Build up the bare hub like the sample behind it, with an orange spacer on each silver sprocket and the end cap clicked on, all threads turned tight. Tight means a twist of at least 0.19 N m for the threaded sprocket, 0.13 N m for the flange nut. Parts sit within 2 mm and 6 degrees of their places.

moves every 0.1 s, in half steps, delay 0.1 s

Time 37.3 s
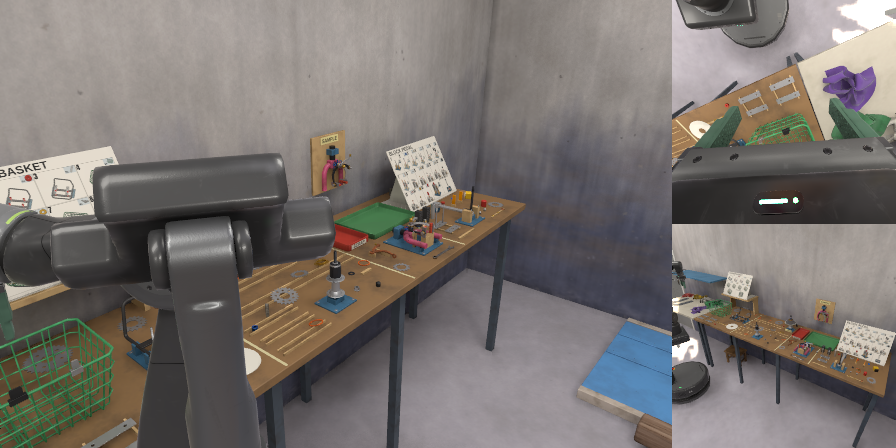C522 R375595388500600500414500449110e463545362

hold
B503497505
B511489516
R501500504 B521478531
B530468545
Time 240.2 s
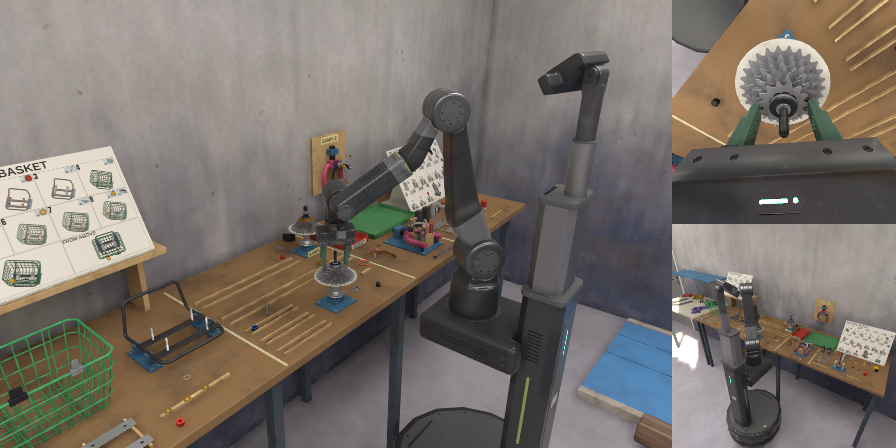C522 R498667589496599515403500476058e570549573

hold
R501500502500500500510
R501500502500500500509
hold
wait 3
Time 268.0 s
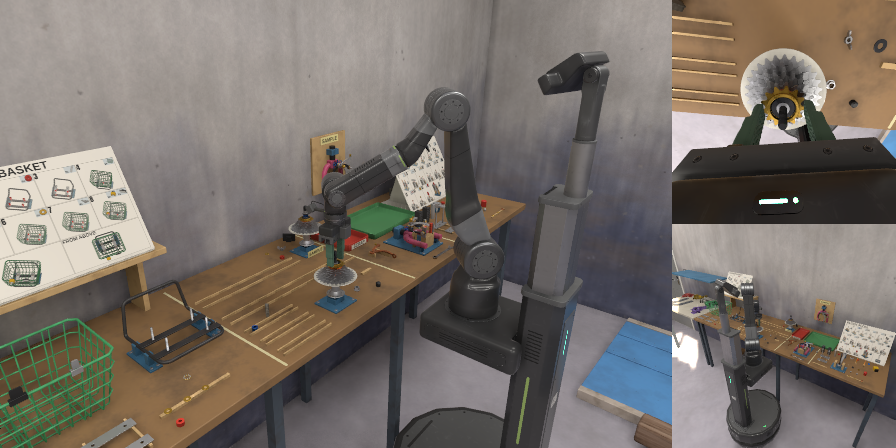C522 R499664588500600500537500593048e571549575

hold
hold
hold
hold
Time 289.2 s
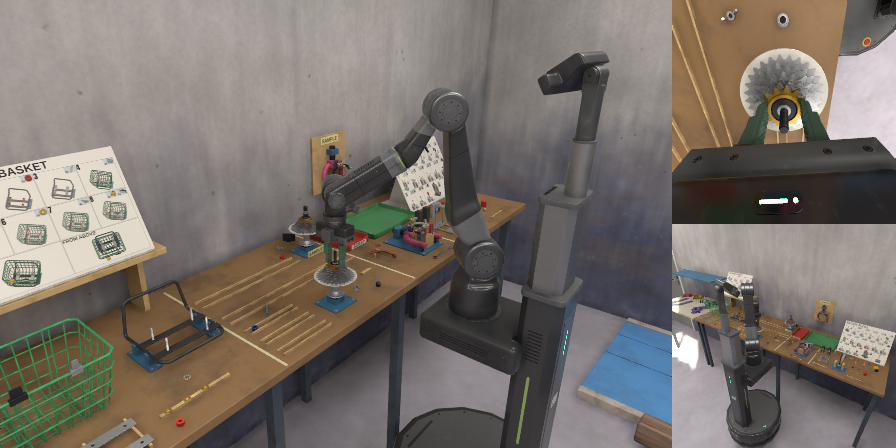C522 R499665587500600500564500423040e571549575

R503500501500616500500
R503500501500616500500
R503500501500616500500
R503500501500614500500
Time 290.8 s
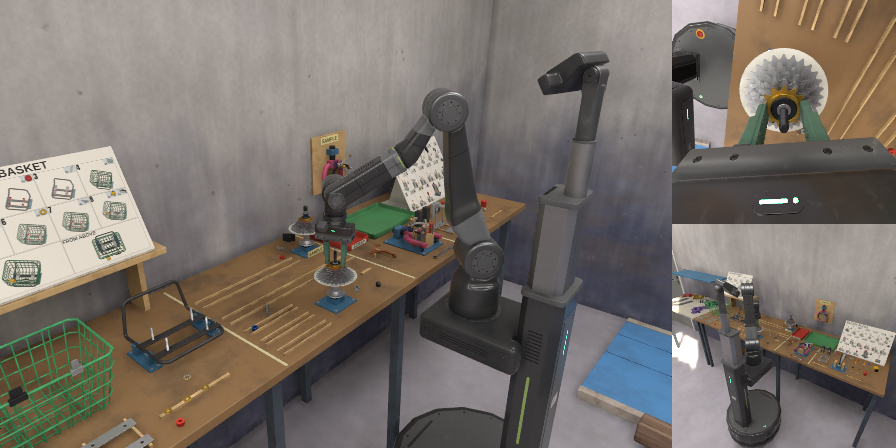C522 R499665588500600500406500533039e571549575

R502500499500576500500
R503498501500594500500
R502498499500592500500
R501498502500558500500
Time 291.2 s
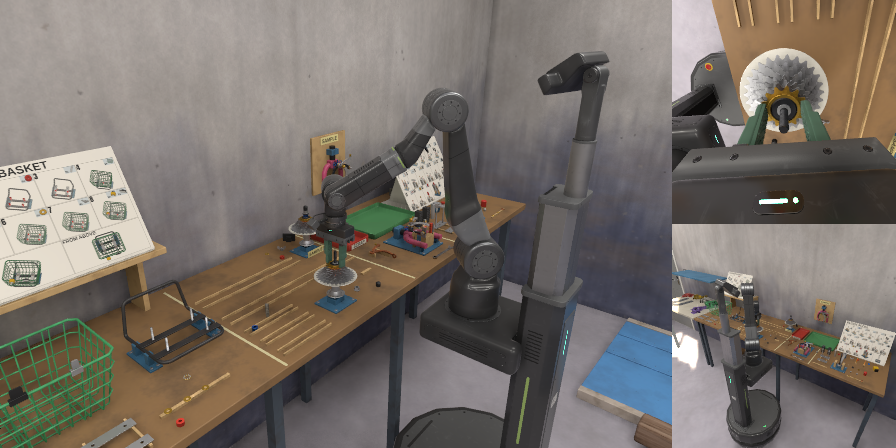C522 R499665587500600500437500578040e571549575

hold
hold
hold
R501500502500502500510
R501500502500502500509
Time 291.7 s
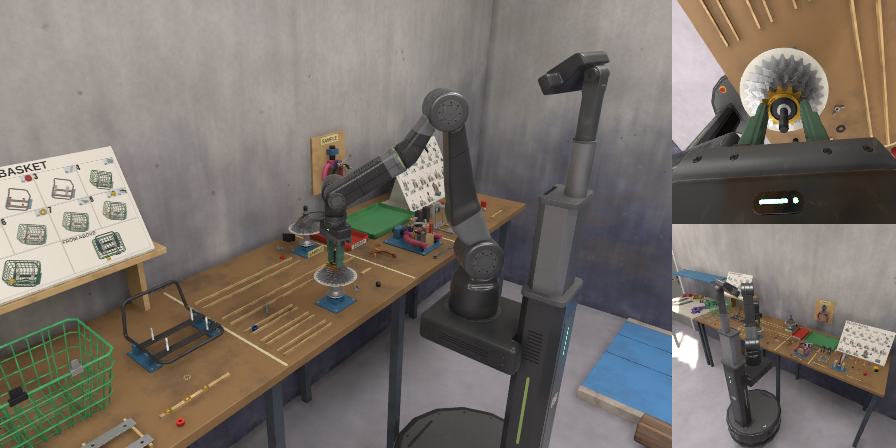C522 R499665587500600500449500586039e570549575

hold
hold
R502484499
R502456499
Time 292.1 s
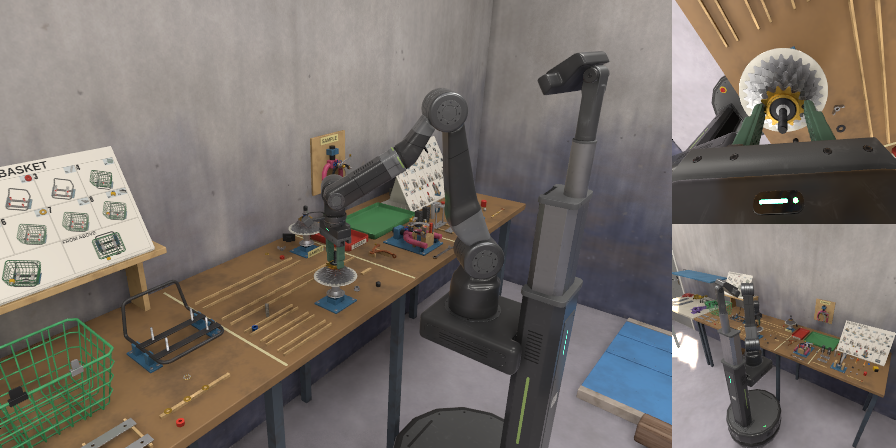C522 R499664588500600500450500587048e571549575

R502438499
R502438499
R487458492500498500500
R463490479500490500500
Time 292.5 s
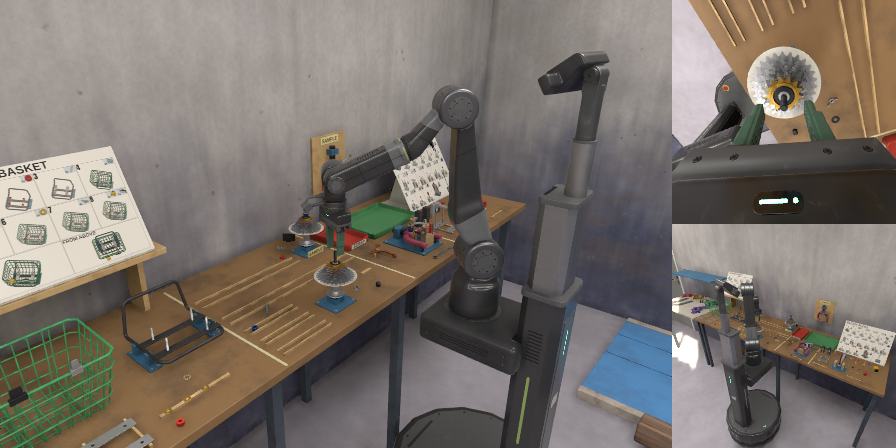C522 R498652587500600500450500587048e577547576

R435520462500476500479
R415538447500462500500
R404548441500450500500
R402552440501440502500
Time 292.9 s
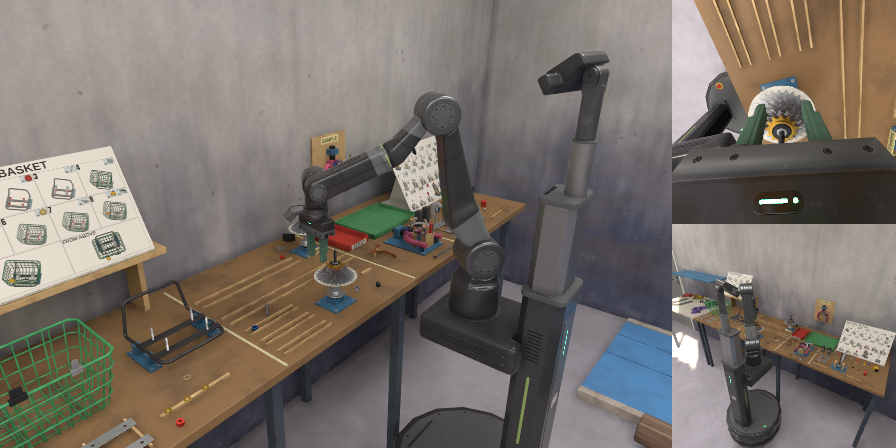C522 R481659576501600500429500570027e560553571

R404554439499436503500
R406554440498434501500
R407558442498434501500
R410560443499438503500
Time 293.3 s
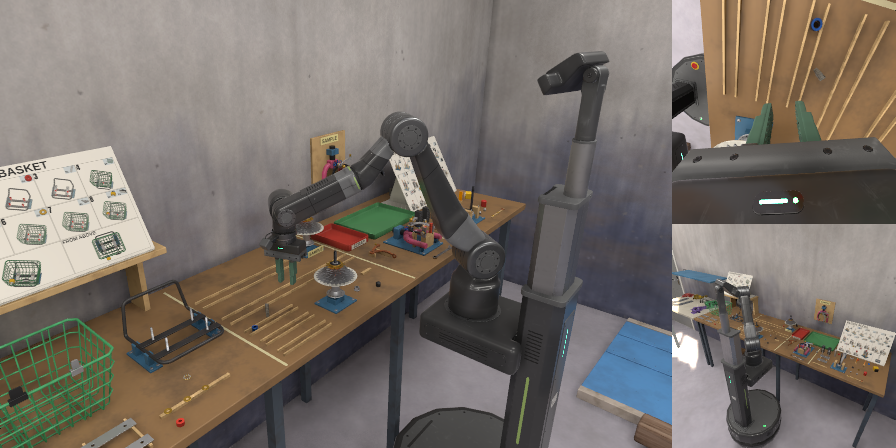C522 R459672563501600500404501528027e539566563

R418558449499448503500
R431554457499460503500
R451550469501472502500
R469544479501484502500
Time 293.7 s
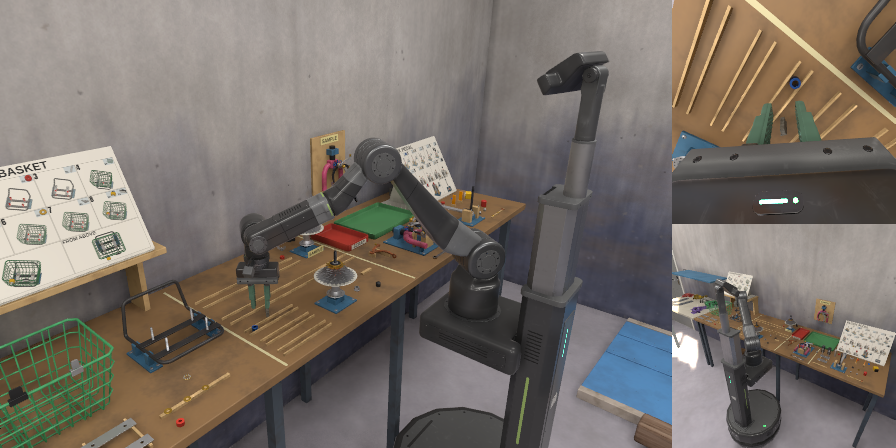C522 R444684553500600500400500496027e525580557

R485532488498492501500
R494514496
hold
R503496501501500502500
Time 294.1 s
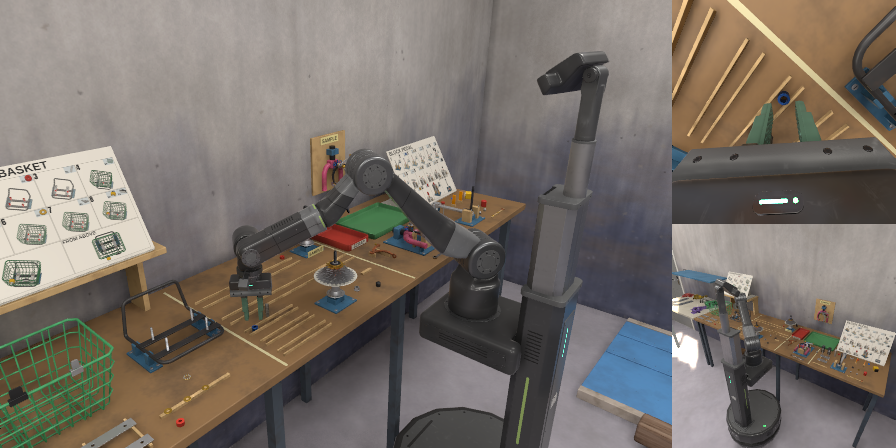C522 R441689551500600500400500493027e521584556

hold
hold
hold
R502512499
R502528499
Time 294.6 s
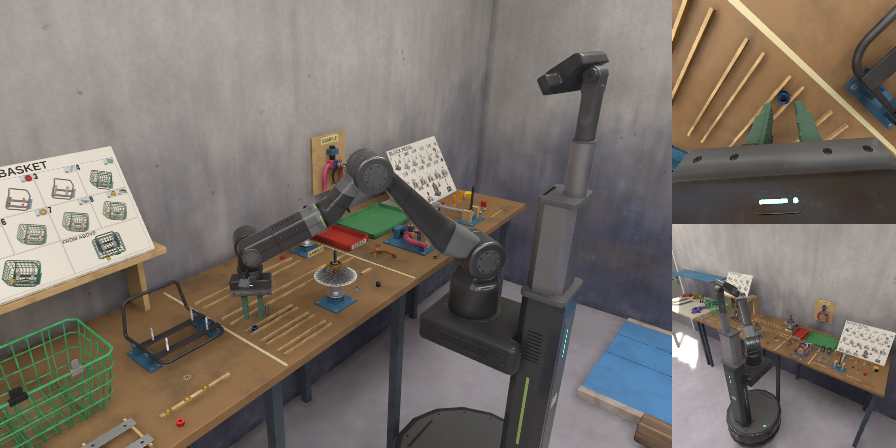C522 R441689552500600500400500493027e521584556

R504532499
R504526499
R502518499
R503510501
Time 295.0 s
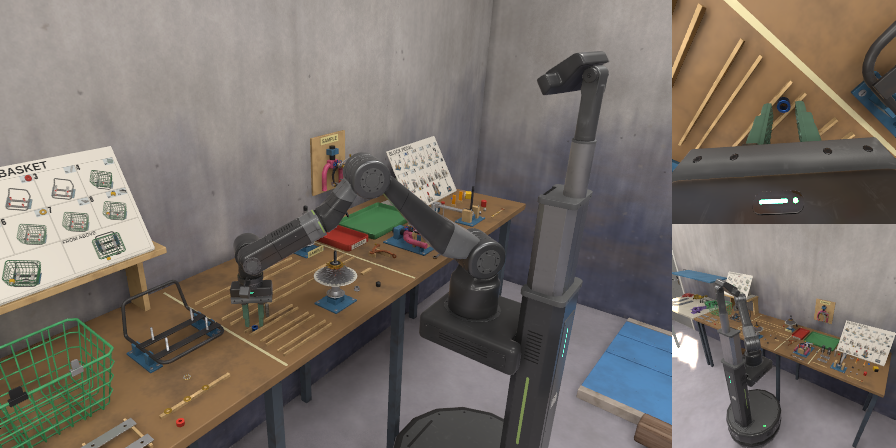C522 R441696551500600500400500493027e519587555

R503502501
hold
R503500501500500500481
hold
hold
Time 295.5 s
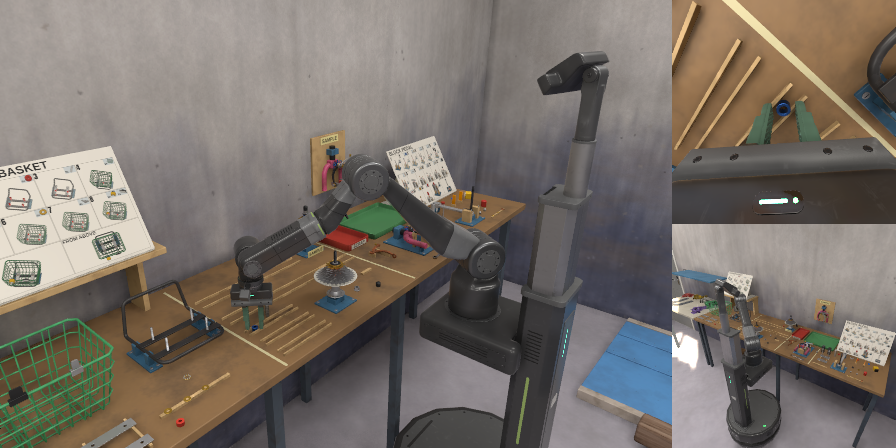C522 R441697551500600500400500493027e519587555

hold
hold
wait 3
R502492499
R503484501
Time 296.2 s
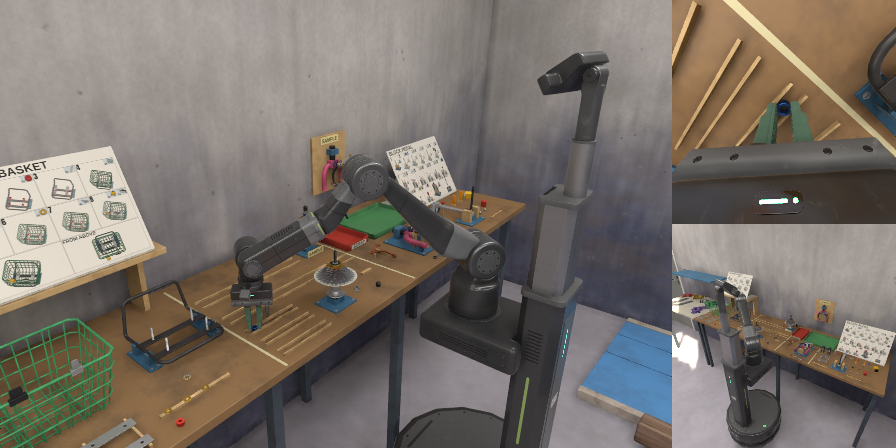C522 R441696551500600500400500493016e519587555

R504470501
R510458505
R522450513500498500500
R538444523500494500500
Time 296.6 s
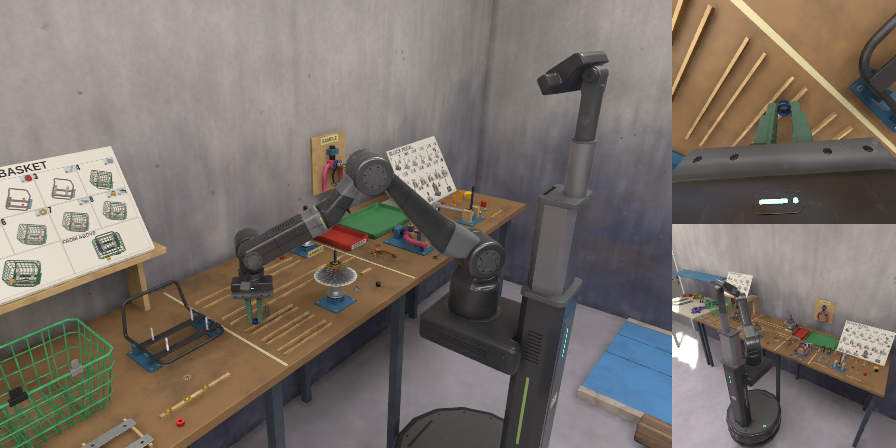C522 R443688553500600500400500492016e523582557

R556436533500492500500
R571430545500490500500
R583430553500486500500
R590430555499482498500
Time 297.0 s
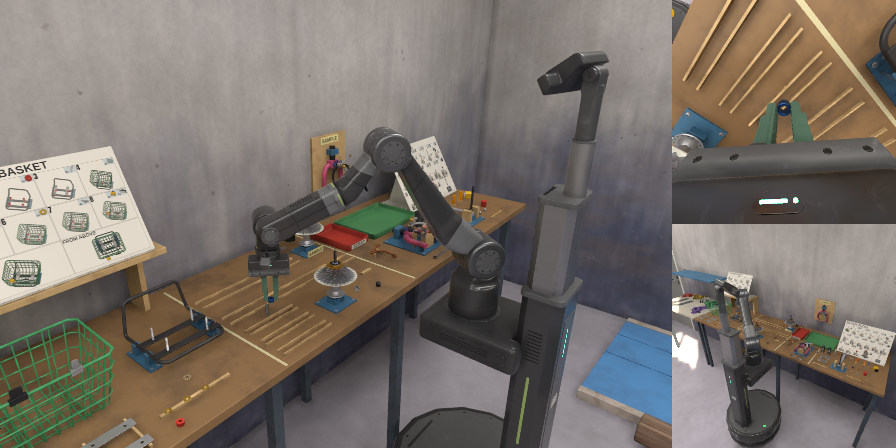C522 R458674562499600500401499484016e538567563

R594432555499480498500
R595434557502482499500
R596436559502482499500
R594438560499482498500
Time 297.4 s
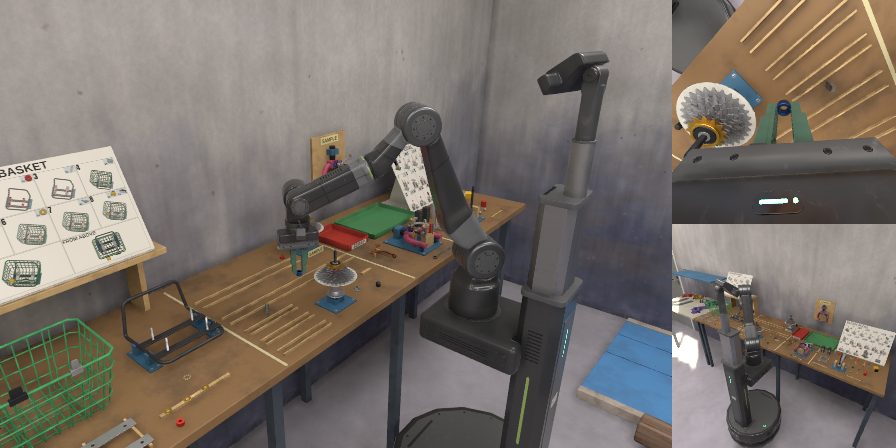C522 R478660574499600500405499470016e558554570

R587446554499486498500
R576454547502490499500
R565464540502494499500
R552476532500496500500
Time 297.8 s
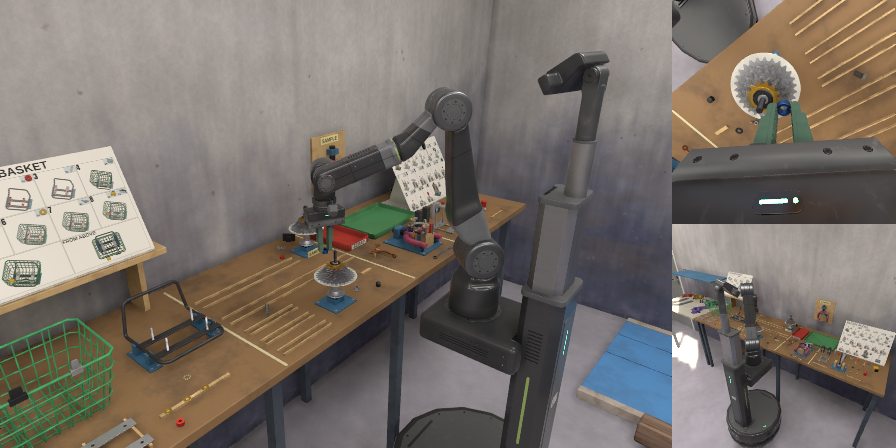C522 R495650585500600500407499462016e576547575

R531498521
R514514510
R505514502
hold
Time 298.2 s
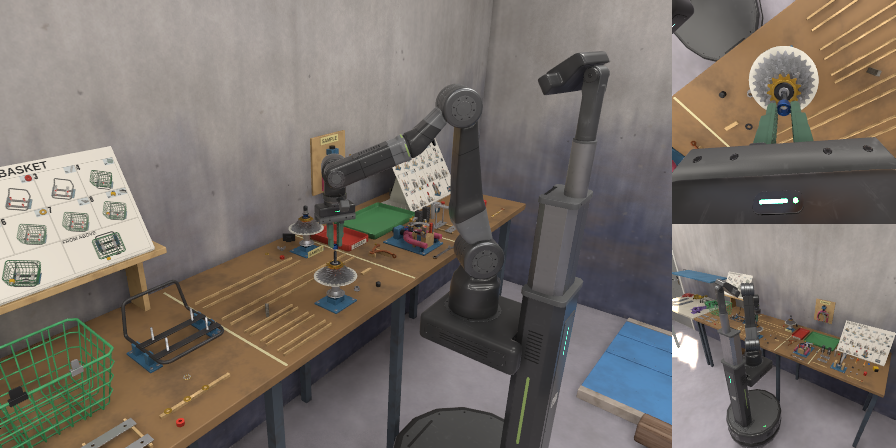C522 R499651588500600499408499462016e579547576

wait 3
R501500502
R500500500
hold
hold
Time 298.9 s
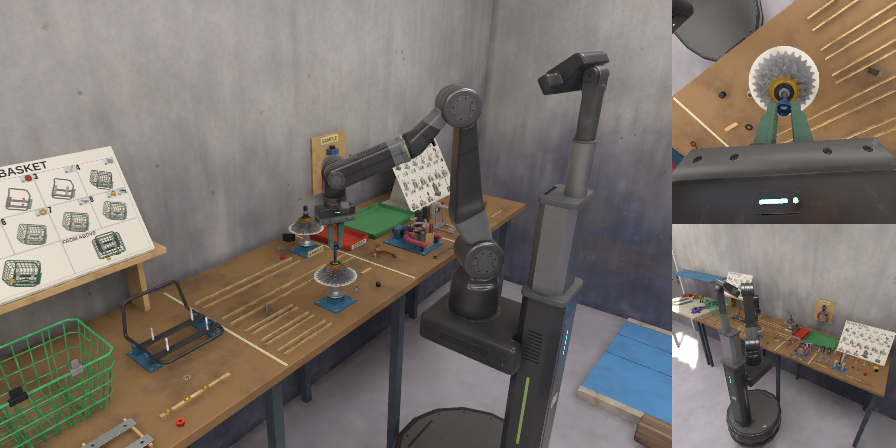C522 R499651587500600499408499462016e579547576

hold
R501502502
R501506502
R500508500
R500510500
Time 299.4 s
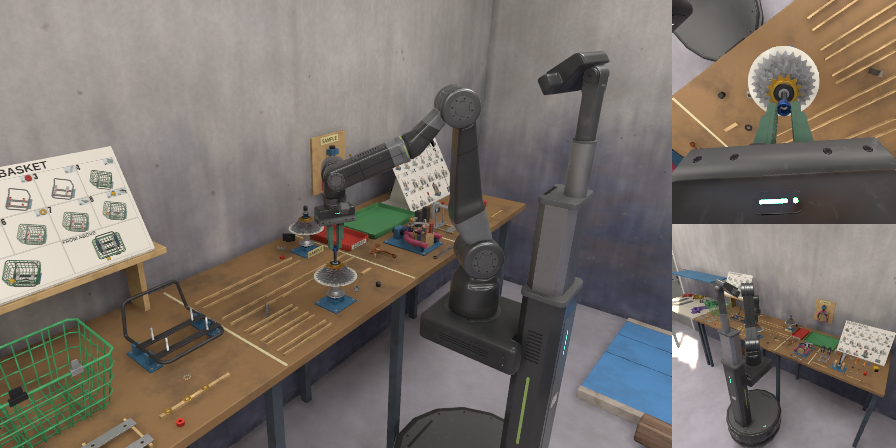C522 R499652588500600499408499462016e578547576

R503510501
R503510501500500500500
R503510501
R502510499
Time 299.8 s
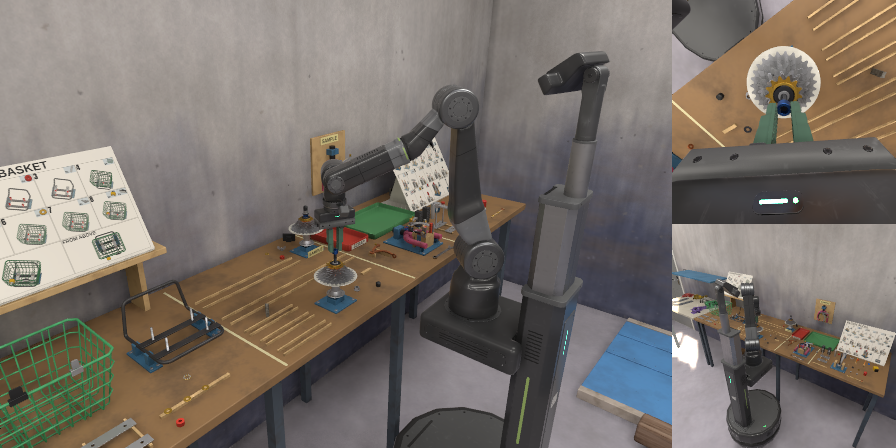C522 R499655588500600499408500462016e577547576

R502510499
R503510501
R501510502
R501508502
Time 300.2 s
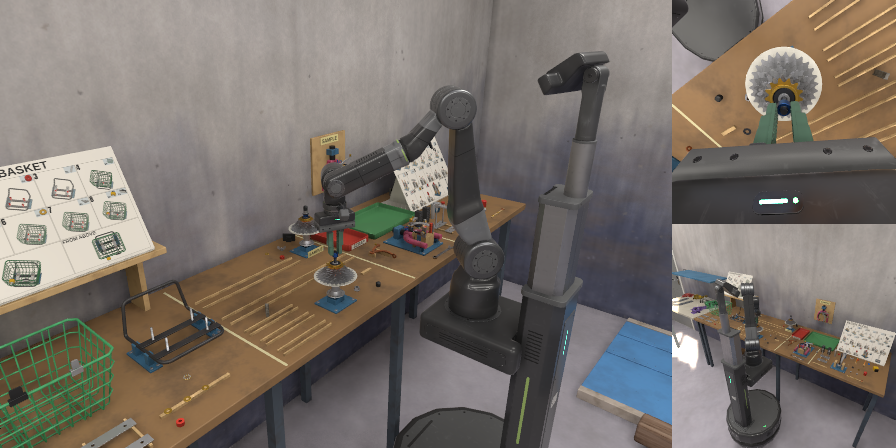C522 R499657588500600499408500462016e575548576

R502508499
R502510499
R501510502
R503510501
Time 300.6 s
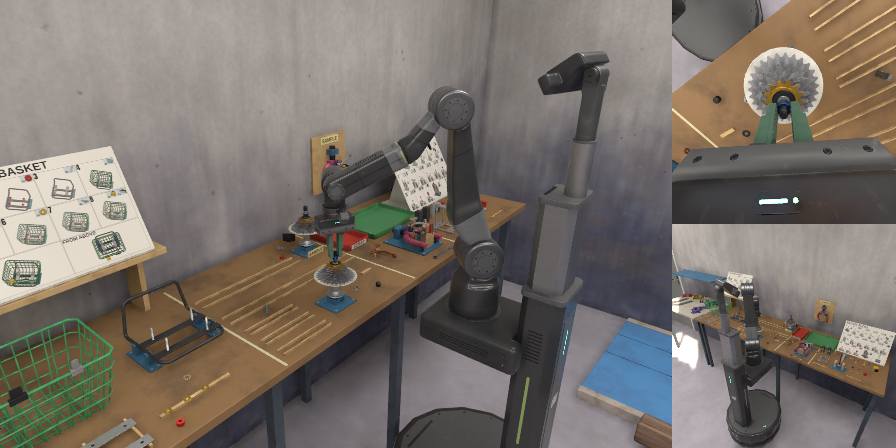C522 R499659588500600499408500462016e574548576

R503510501
R502510499
R502506499
R503502501
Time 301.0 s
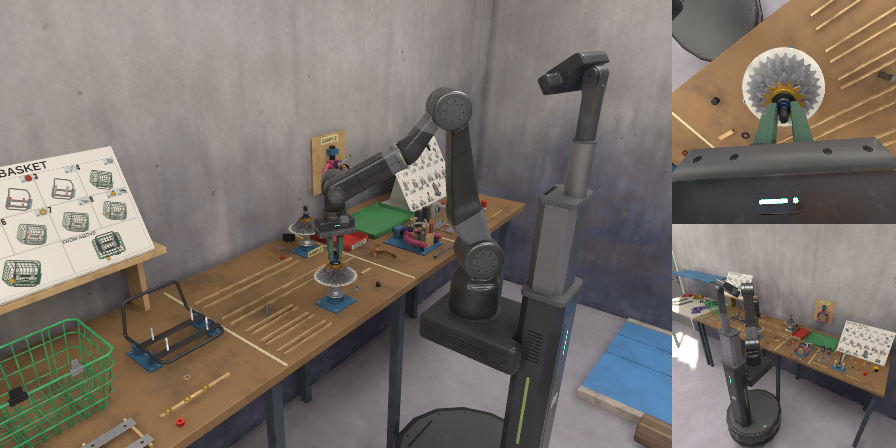C522 R499661587500600499408500462016e573548576

hold
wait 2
R500500500500500500510
R500500500500500500509
hold
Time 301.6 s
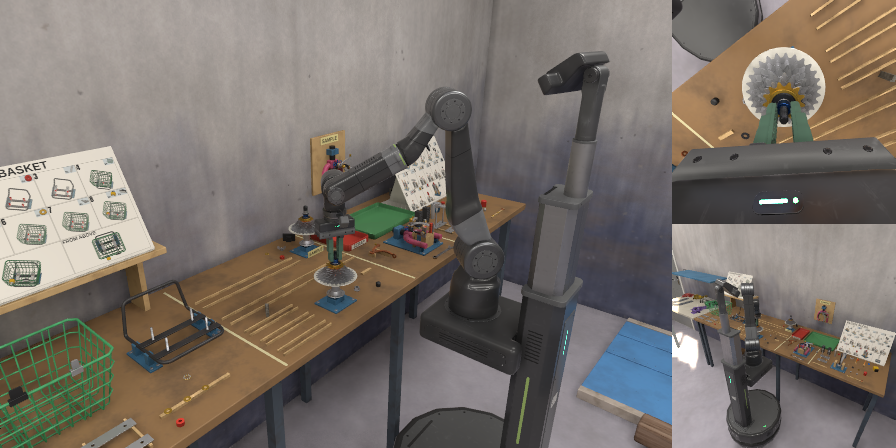C522 R499662588500600500408500462016e573548576

hold
hold
hold
R503484501
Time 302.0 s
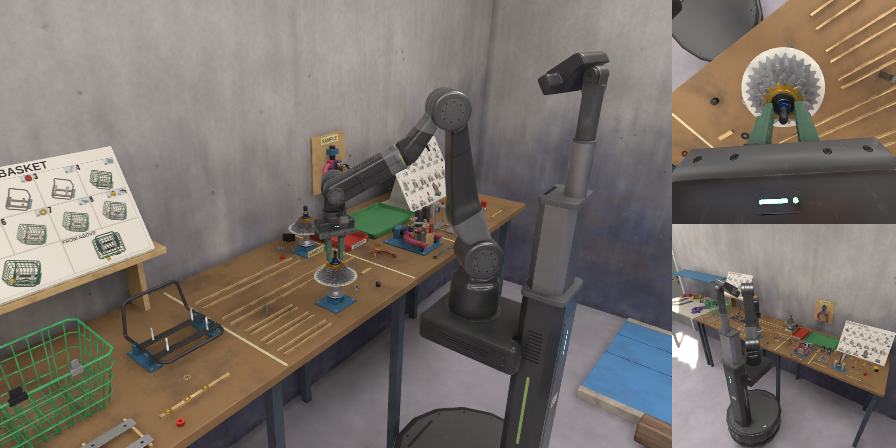C522 R499662587500600499408500462025e572548576

R503460501
R503448503
R503454509
R509478531500492500500
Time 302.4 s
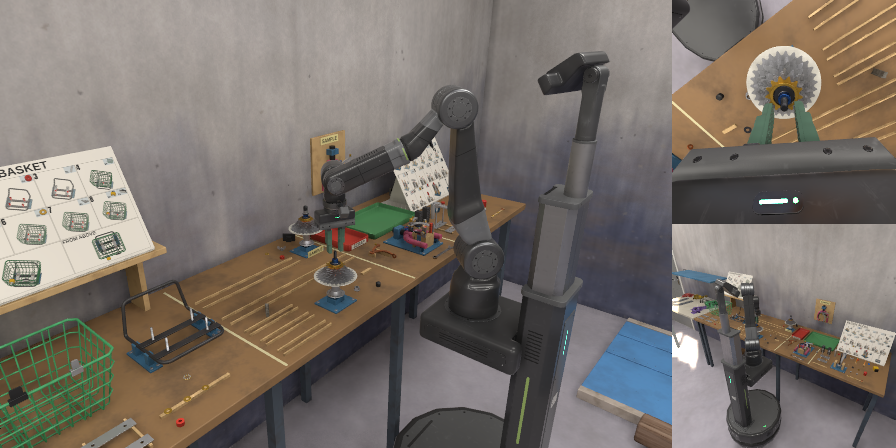C522 R499653588500600499408500462025e578547576

R517506560500482500500
R524530585500472500508
R527548599500460500500
R530560602502452499500
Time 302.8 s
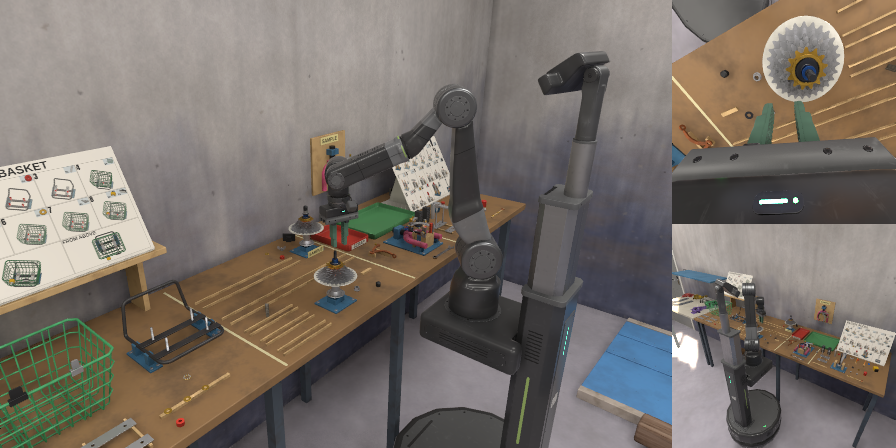C522 R503658605500600499418499443025e576548580

R531568599502446499500
R531574593502446499500
R528580585503448501500
R526580572501456502500
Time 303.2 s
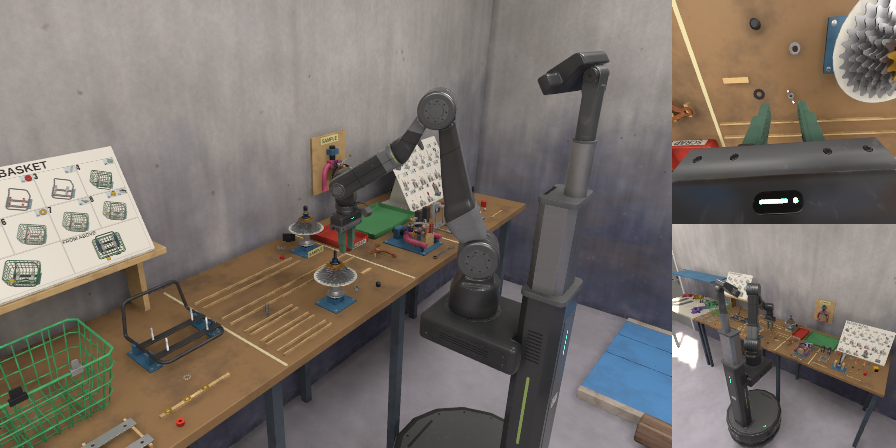C522 R509674626500600500446500416033e566551590

R520574555500466500500
R513564536502476499500
R509554520503486501500
R505538509503492501500
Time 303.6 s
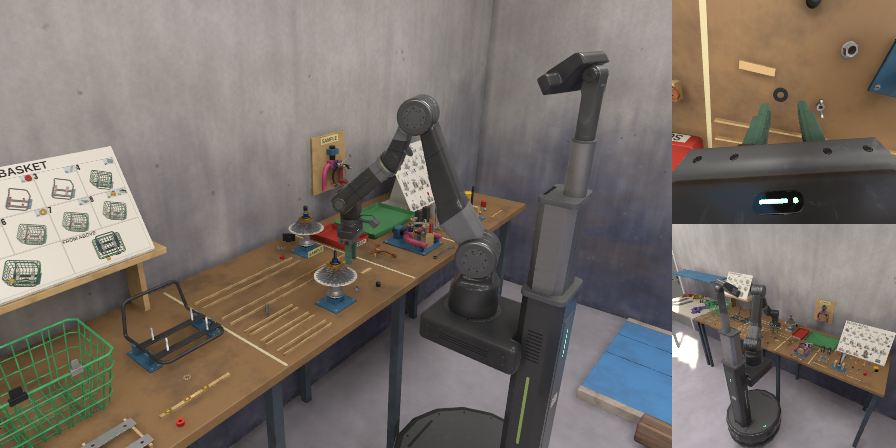C522 R512689634500600499464500407033e556557598

hold
R502502499500500500500
hold
hold
R502514499
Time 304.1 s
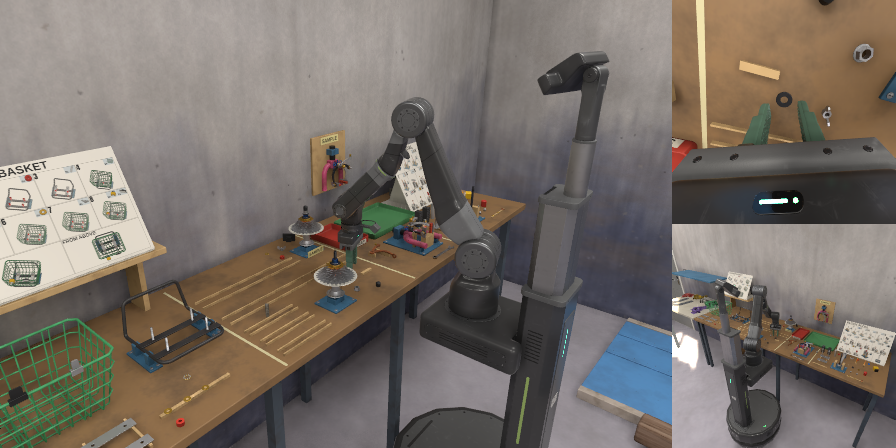C522 R513691635500600500465500406033e554558599

R502528499
R502532499
R502526499
R502518499
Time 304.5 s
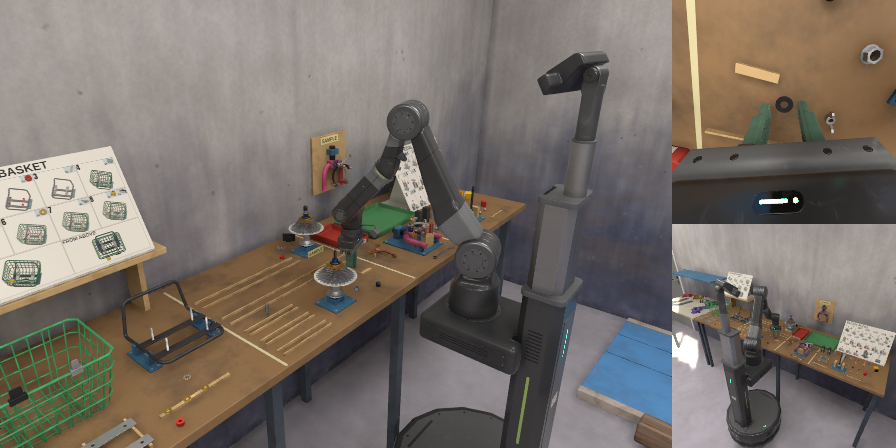C522 R513697635500600500465500406033e550561601

R502510499
R502504499
R502502499500500500480
hold
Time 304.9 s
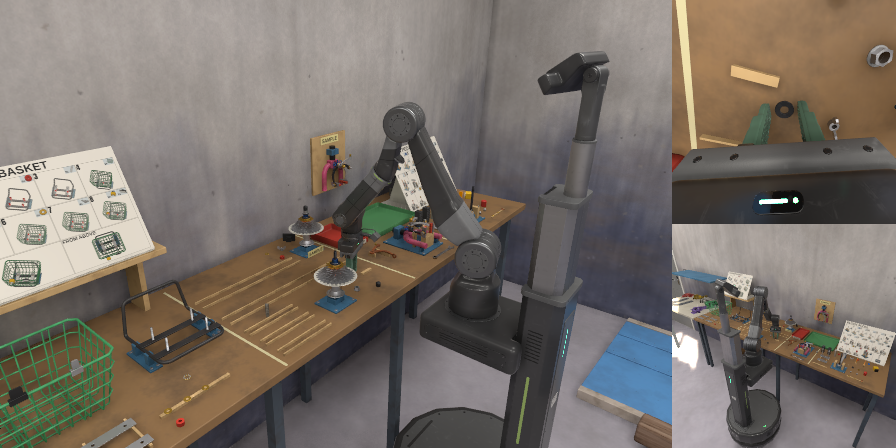C522 R513699635500600500465500406033e549562601

hold
hold
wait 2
R502496499
R502486499
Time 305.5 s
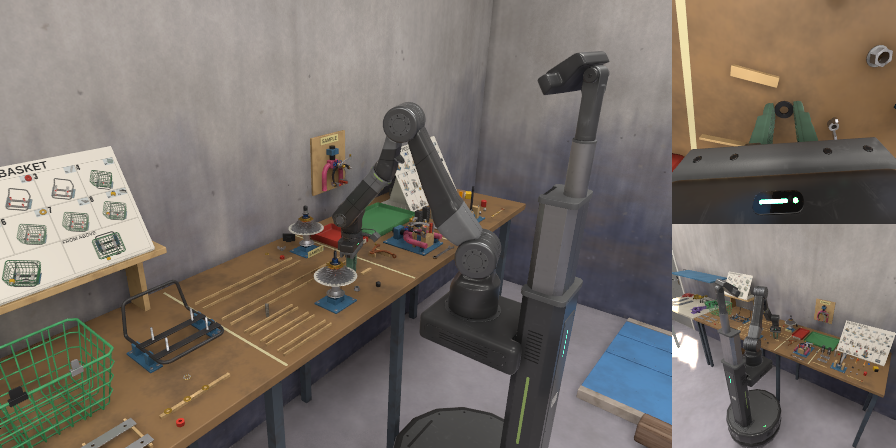C522 R513698635500600500465500406023e549562601

R501468496
R499454492500502500500
R495440480500504500500
R492428467500506500500
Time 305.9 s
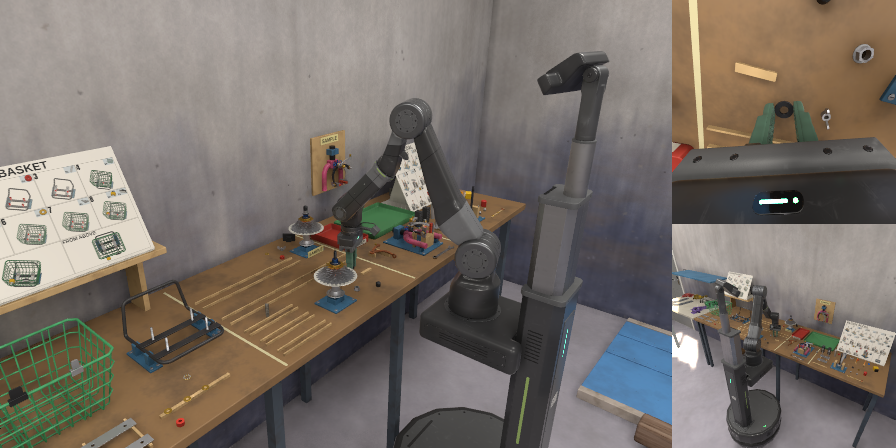C522 R512689633500600500463500407023e555557597

R488416449500508500500
R483410434500510500500
R479412423500512500500
R476416415499512498500
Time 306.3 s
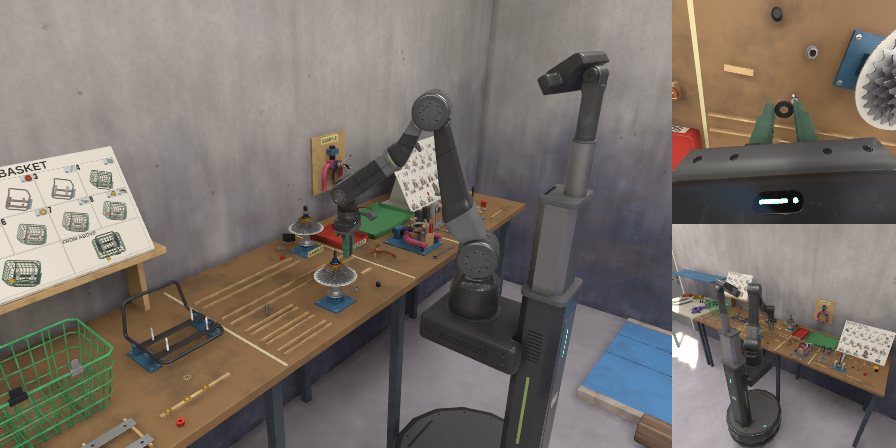C522 R508670619500600501456501410023e569550586

R475422411499512498500
R474430409500512500500
R477442413500510500500
R478452421498506501500
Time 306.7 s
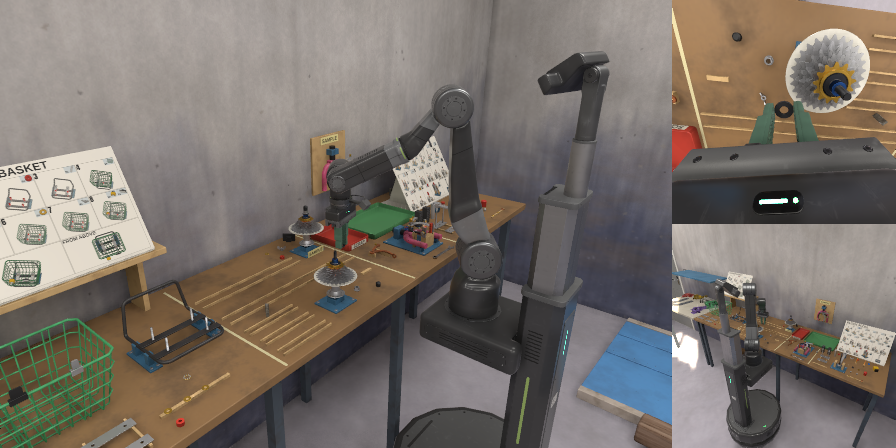C522 R503655600501600501449502414023e578547579

R480466433498504501500
R485480446
R490502467
R497518486
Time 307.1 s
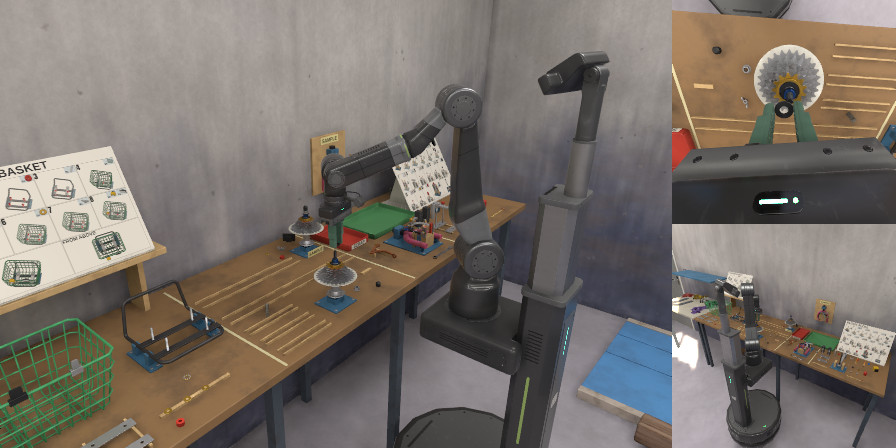C522 R499651588501600501447501415023e579547576

R501516496
hold
hold
hold
R501502502500502500500
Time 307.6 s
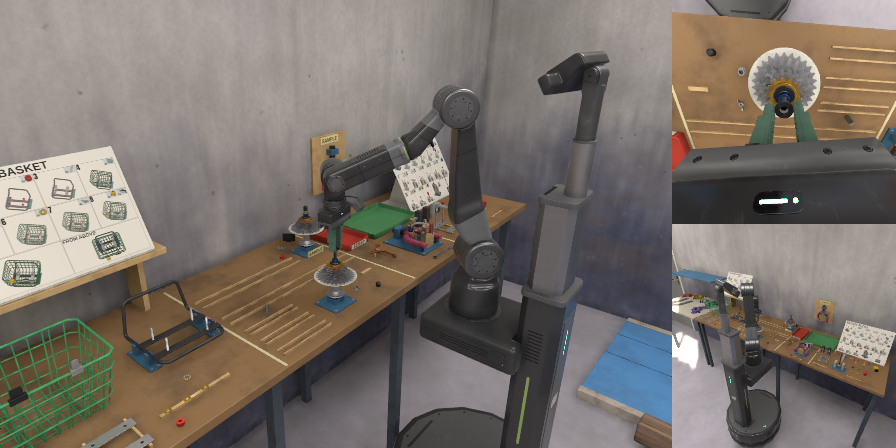C522 R499653587501600501447501415023e577547576

R501506502503502501500
R501508502
R503508501
R503510501
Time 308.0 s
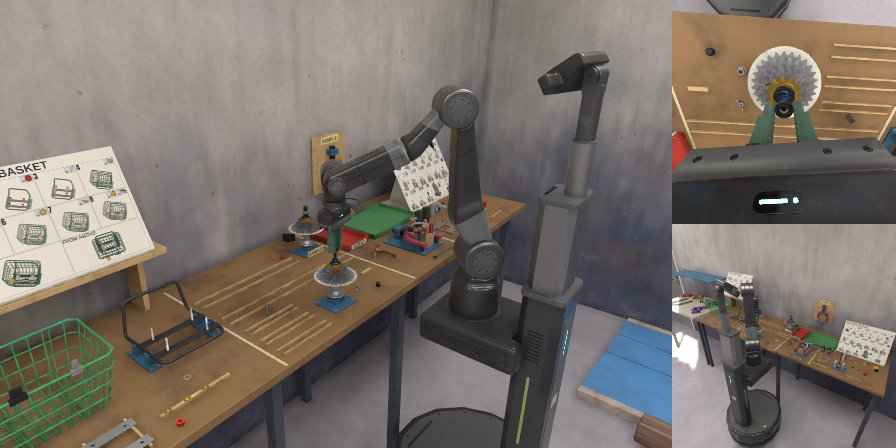C522 R499654587500600502446502416023e577547575

R503510501
R503510501
R501508502
R500508500
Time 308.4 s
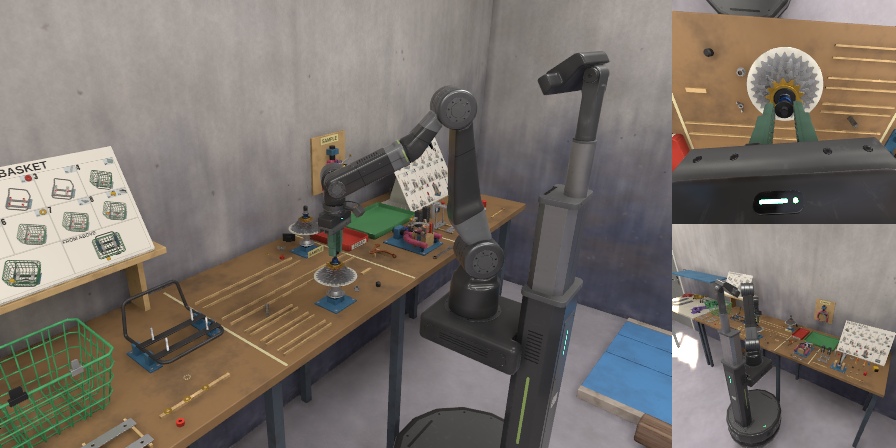C522 R499657587500600502446502416023e575548575

R502508499
R503510501
R501510502
R500508500
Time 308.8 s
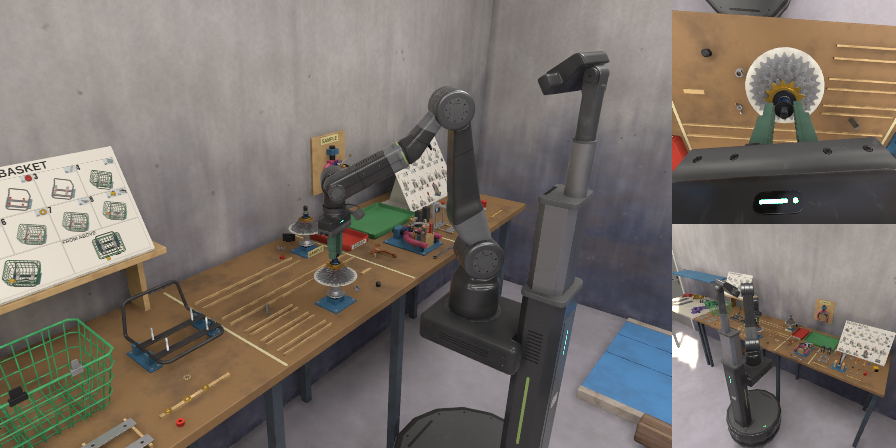C522 R499659587500600502446502416023e574548575

R502508499
R503508501
hold
hold
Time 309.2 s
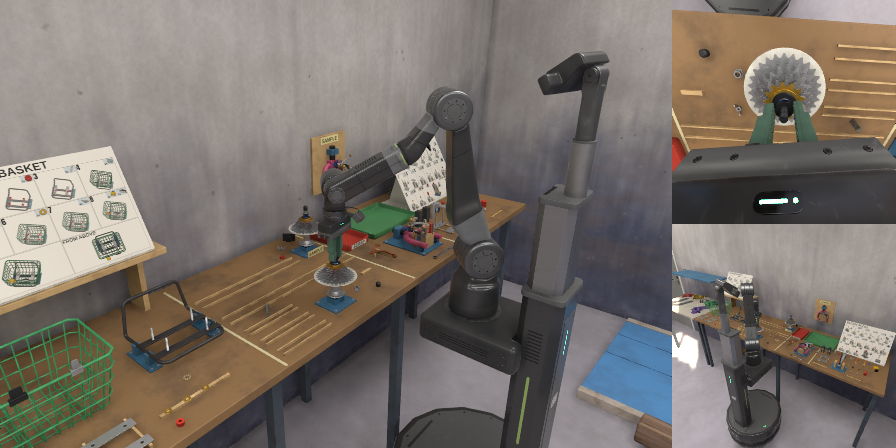C522 R499661587500600502446502416023e573548575

hold
R500498500500500500510
R500498500500500500509
hold
R503500501
R503486501
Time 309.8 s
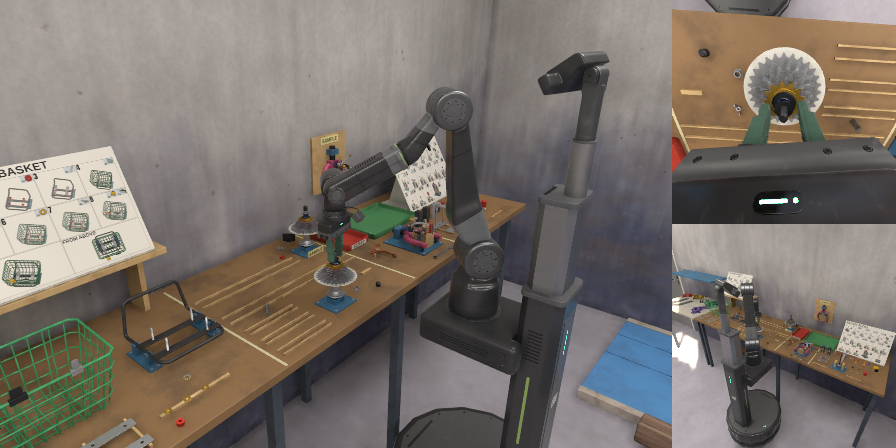C522 R499660587501600502446502416032e573548575

R503462501
R506450504500498500500
R512456510498496501500
R528478526497482503500
